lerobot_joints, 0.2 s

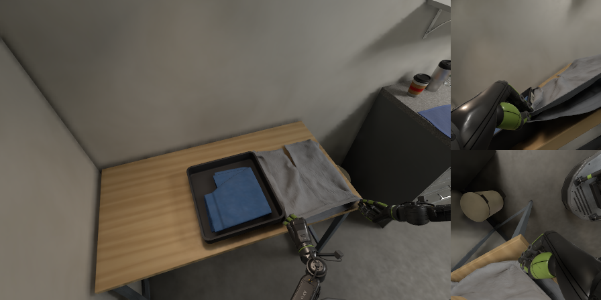R joints 61 55 -98 115 24 -50 -111, 493 -199 43, 92 27 -29, -27 -9 -96, 0, tips 14 45 123, 22 51 126, 4 51 126, -12 47 122, -27 48 109. L joints 12 42 -52 114 -46 -49 87, 495 156 72, 69 -7 -72, -72 5 -69, 0, tips 12 -43 123, 21 -48 125, 4 -52 127, -12 -47 122, -27 -49 109. Torso joints 452. Base. Camera 144 517 1029, 64 -16 -75, -28 -96 -4
{"right_j1.pos": 61.5, "right_j2.pos": 55.1, "right_j3.pos": -98.5, "right_j4.pos": 114.7, "right_j5.pos": 23.7, "right_j6.pos": -50.4, "right_j7.pos": -110.8, "right_grip.pos": 0, "right_thumb_x.pos": 14.2, "right_thumb_y.pos": 45.2, "right_thumb_z.pos": 123.1, "right_index_x.pos": 21.8, "right_index_y.pos": 50.5, "right_index_z.pos": 125.7, "right_middle_x.pos": 3.7, "right_middle_y.pos": 50.7, "right_middle_z.pos": 126.1, "right_ring_x.pos": -12.5, "right_ring_y.pos": 46.6, "right_ring_z.pos": 122.0, "right_little_x.pos": -27.1, "right_little_y.pos": 48.4, "right_little_z.pos": 109.3, "left_j1.pos": 12.1, "left_j2.pos": 41.8, "left_j3.pos": -51.6, "left_j4.pos": 114.1, "left_j5.pos": -45.5, "left_j6.pos": -48.5, "left_j7.pos": 86.6, "left_grip.pos": 0, "left_thumb_x.pos": 11.9, "left_thumb_y.pos": -43.2, "left_thumb_z.pos": 123.2, "left_index_x.pos": 21.4, "left_index_y.pos": -48.4, "left_index_z.pos": 125.0, "left_middle_x.pos": 4.2, "left_middle_y.pos": -51.6, "left_middle_z.pos": 127.2, "left_ring_x.pos": -12.4, "left_ring_y.pos": -47.3, "left_ring_z.pos": 122.0, "left_little_x.pos": -27.1, "left_little_y.pos": -48.6, "left_little_z.pos": 109.1, "t1.pos": 452.4, "forward.pos": 0.0, "left.pos": 0.0, "turn_left.pos": 0.0}

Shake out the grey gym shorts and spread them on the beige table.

{"right_j1.pos": 59.9, "right_j2.pos": 55.5, "right_j3.pos": -98.8, "right_j4.pos": 115.6, "right_j5.pos": 21.8, "right_j6.pos": -50.6, "right_j7.pos": -109.6, "right_grip.pos": 0, "right_thumb_x.pos": 21.7, "right_thumb_y.pos": 84.2, "right_thumb_z.pos": 97.6, "right_index_x.pos": 17.7, "right_index_y.pos": 23.5, "right_index_z.pos": 110.7, "right_middle_x.pos": 5.2, "right_middle_y.pos": 36.0, "right_middle_z.pos": 117.6, "right_ring_x.pos": -12.5, "right_ring_y.pos": 47.5, "right_ring_z.pos": 122.0, "right_little_x.pos": -27.1, "right_little_y.pos": 48.4, "right_little_z.pos": 109.3, "left_j1.pos": 10.6, "left_j2.pos": 42.3, "left_j3.pos": -51.7, "left_j4.pos": 115.5, "left_j5.pos": -45.3, "left_j6.pos": -49.7, "left_j7.pos": 86.1, "left_grip.pos": 0, "left_thumb_x.pos": 22.1, "left_thumb_y.pos": -83.9, "left_thumb_z.pos": 96.3, "left_index_x.pos": 17.7, "left_index_y.pos": -23.7, "left_index_z.pos": 110.4, "left_middle_x.pos": 5.2, "left_middle_y.pos": -34.3, "left_middle_z.pos": 117.1, "left_ring_x.pos": -12.4, "left_ring_y.pos": -48.2, "left_ring_z.pos": 122.0, "left_little_x.pos": -27.1, "left_little_y.pos": -48.6, "left_little_z.pos": 109.1, "t1.pos": 452.4, "forward.pos": -0.2, "left.pos": 0.0, "turn_left.pos": 0.0}
